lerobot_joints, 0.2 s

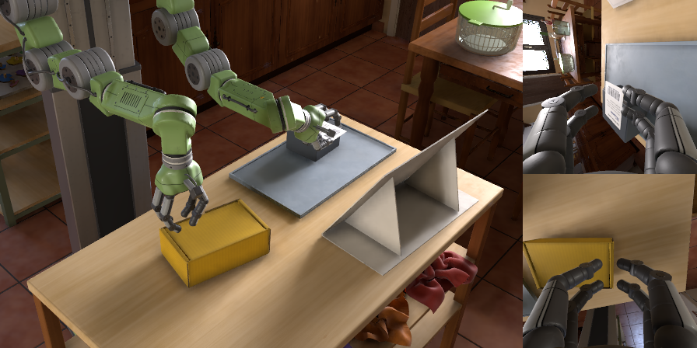R joints -10 24 68 9 44 -126 145, 618 -107 173, 0 0 -100, -1 -100 0, 20, tips 18 -18 146, 18 18 146, -18 18 146, -18 -18 147. L joints 3 -8 60 46 -10 -131 137, 470 423 141, -21 81 -55, 14 -53 -84, 35, tips 18 25 147, 18 -25 147, -18 -26 147, -18 26 146. Torso joints 746. Base. Camera 1579 -599 1068, -66 48 -59, 57 82 3
{"right_j1.pos": -9.6, "right_j2.pos": 24.2, "right_j3.pos": 68.3, "right_j4.pos": 8.7, "right_j5.pos": 44.4, "right_j6.pos": -125.9, "right_j7.pos": 144.6, "right_grip.pos": 16, "right_thumb_x.pos": 18.4, "right_thumb_y.pos": -17.8, "right_thumb_z.pos": 146.3, "right_index_x.pos": 18.4, "right_index_y.pos": 17.9, "right_index_z.pos": 146.3, "right_middle_x.pos": -18.4, "right_middle_y.pos": 18.0, "right_middle_z.pos": 146.4, "right_ring_x.pos": -18.4, "right_ring_y.pos": -18.0, "right_ring_z.pos": 146.7, "left_j1.pos": 2.9, "left_j2.pos": -7.6, "left_j3.pos": 59.8, "left_j4.pos": 46.3, "left_j5.pos": -9.8, "left_j6.pos": -131.4, "left_j7.pos": 137.0, "left_grip.pos": 27, "left_thumb_x.pos": 18.2, "left_thumb_y.pos": 25.1, "left_thumb_z.pos": 146.6, "left_index_x.pos": 18.4, "left_index_y.pos": -25.5, "left_index_z.pos": 146.6, "left_middle_x.pos": -18.4, "left_middle_y.pos": -25.5, "left_middle_z.pos": 146.8, "left_ring_x.pos": -18.4, "left_ring_y.pos": 25.5, "left_ring_z.pos": 146.4, "t1.pos": 745.9, "forward.pos": 0.0, "left.pos": 0.0, "turn_left.pos": 0.0}

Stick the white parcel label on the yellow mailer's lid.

{"right_j1.pos": -9.6, "right_j2.pos": 24.3, "right_j3.pos": 68.2, "right_j4.pos": 8.7, "right_j5.pos": 44.3, "right_j6.pos": -125.9, "right_j7.pos": 144.6, "right_grip.pos": 16, "right_thumb_x.pos": 18.4, "right_thumb_y.pos": -17.9, "right_thumb_z.pos": 146.3, "right_index_x.pos": 18.4, "right_index_y.pos": 17.3, "right_index_z.pos": 146.3, "right_middle_x.pos": -18.4, "right_middle_y.pos": 17.9, "right_middle_z.pos": 147.1, "right_ring_x.pos": -18.4, "right_ring_y.pos": -18.3, "right_ring_z.pos": 146.8, "left_j1.pos": 3.8, "left_j2.pos": -7.2, "left_j3.pos": 58.3, "left_j4.pos": 45.8, "left_j5.pos": -11.2, "left_j6.pos": -128.6, "left_j7.pos": 136.3, "left_grip.pos": 20, "left_thumb_x.pos": 18.2, "left_thumb_y.pos": 20.1, "left_thumb_z.pos": 145.6, "left_index_x.pos": 18.4, "left_index_y.pos": -18.5, "left_index_z.pos": 144.6, "left_middle_x.pos": -18.4, "left_middle_y.pos": -17.5, "left_middle_z.pos": 144.8, "left_ring_x.pos": -18.4, "left_ring_y.pos": 18.5, "left_ring_z.pos": 144.4, "t1.pos": 745.8, "forward.pos": 0.1, "left.pos": 0.0, "turn_left.pos": 0.0}
